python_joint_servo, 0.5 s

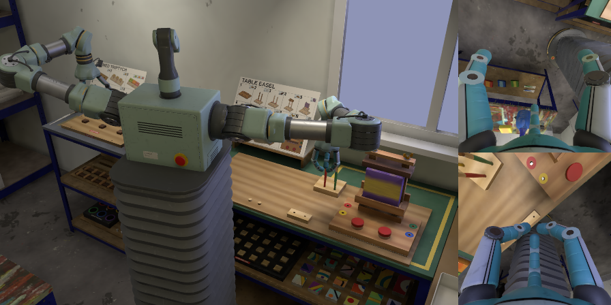R joints 49 94 -58 126 -123 97 2, 297 -462 241, -1 -1 -100, -100 -2 1, 12, tips 0 -16 145, 11 6 144, -11 6 144. L joints 37 113 -19 126 -102 117 -75, 243 460 441, 0 0 -100, 48 -88 0, 142, tips 0 82 147, 71 -41 147, -71 -41 147. Torso joints 469. Base. Camera -1136 -600 1131, 81 29 -50, 32 -95 -3
right.servo_j([0.847, 1.643, -1.020, 2.194, -2.150, 1.692, 0.031])
right.gripper.move(0.012)
right.move_thumb(0.000, -0.016, 0.145)
right.move_index(0.011, 0.006, 0.144)
right.move_middle(-0.011, 0.006, 0.144)
left.servo_j([0.651, 1.971, -0.325, 2.193, -1.787, 2.048, -1.308])
left.gripper.move(0.142)
left.move_thumb(0.000, 0.082, 0.147)
left.move_index(0.071, -0.041, 0.147)
left.move_middle(-0.071, -0.041, 0.147)
torso.move(0.469)
base.move(0.000, 0.000, 0.000)

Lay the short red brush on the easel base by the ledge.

right.servo_j([1.090, 1.289, -1.055, 1.954, -2.365, 2.050, -0.751])
right.gripper.move(0.027)
right.move_thumb(0.000, -0.021, 0.147)
right.move_index(0.019, 0.011, 0.147)
right.move_middle(-0.019, 0.011, 0.147)
left.servo_j([0.657, 1.972, -0.328, 2.194, -1.786, 2.049, -1.309])
